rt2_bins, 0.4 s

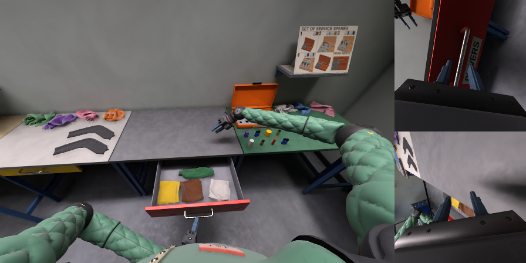R 806 -195 928, 1 71 -70, 26 -68 -68, 46. L 312 -21 709, 89 -36 -29, -31 1 -95, 38. Base. Head -5 44. Camera 144 -11 1580, 71 -6 -70, -9 -100 0

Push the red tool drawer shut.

0 128 128 128 128 128 128 149 130 127 127 127 127 128 167 128 128 128 128 128
